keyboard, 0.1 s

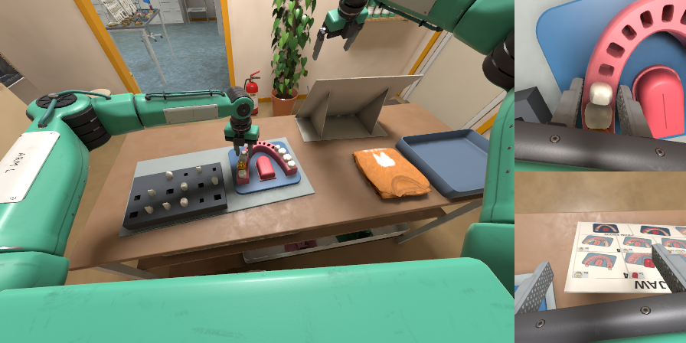R 260 208 706, 2 91 42, 95 -15 28, 110. L -51 474 466, 1 100 1, 98 -1 -21, 38. Base. Camera 548, 0 78 62, 100 0 0

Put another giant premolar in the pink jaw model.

L> r1
